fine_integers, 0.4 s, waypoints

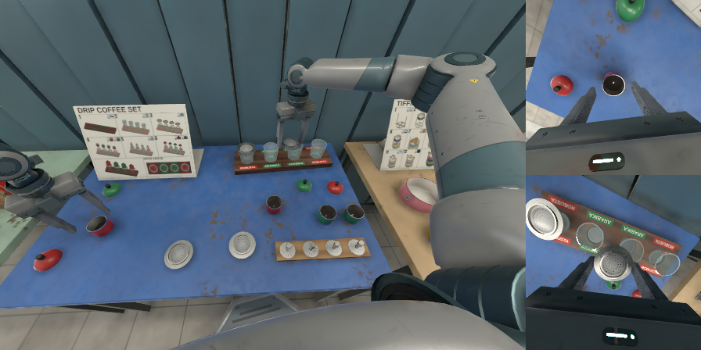R 667 -258 141, -1 1 -100, 9 -100 -1, 86. L 510 464 80, 0 0 -100, 50 -86 0, 82. Base. Head -13 49. Camera 132 -17 596, 64 -15 -75, -22 -97 0
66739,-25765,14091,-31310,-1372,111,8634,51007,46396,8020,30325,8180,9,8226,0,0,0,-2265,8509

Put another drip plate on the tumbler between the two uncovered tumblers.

69574,-29497,13691,-31408,-1159,-9,7952,51007,46396,8020,30304,8156,-47,8226,33,-31,-4,-2265,8509
